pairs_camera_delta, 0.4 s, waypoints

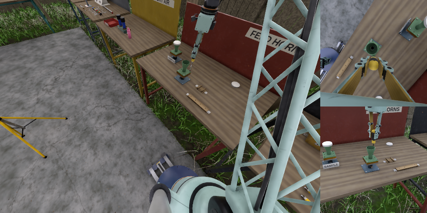R 259 -403 803, -5 53 84, 42 -76 50, 30. Camera 710, 0 -55 -84

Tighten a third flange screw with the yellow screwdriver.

position x=+0 y=+1 z=+3 rotation rx=-0.4 ry=+19.8 rz=+29.9 grip=-30
